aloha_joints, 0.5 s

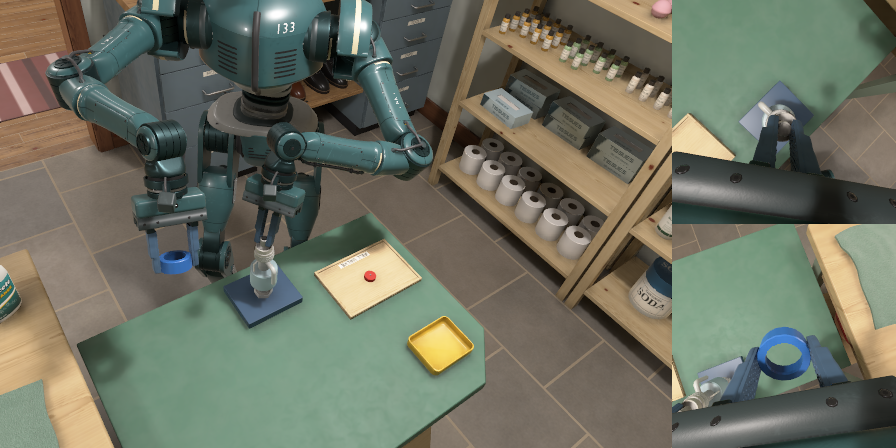R joints 91 19 -80 69 -109 78 -159, 646 -77 294, 44 11 -89, 45 -88 12, 52. L joints 63 27 -63 107 -128 94 47, 494 61 203, 37 -14 -92, -35 -94 0, 14. Torso joints 448. Base. Camera 1240 127 1038, -69 7 -72, -2 99 11
[1.094, 0.470, -1.097, 1.874, -2.234, 1.640, 0.815, 0.13, 1.580, 0.336, -1.394, 1.210, -1.901, 1.360, -2.767, 0.48, 0.448, 0.000, 0.000, 0.000]

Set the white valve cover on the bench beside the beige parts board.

[1.099, 0.549, -1.056, 1.859, -2.210, 1.635, 0.797, 0.07, 1.580, 0.336, -1.394, 1.210, -1.901, 1.360, -2.767, 0.39, 0.448, 0.000, 0.000, 0.000]
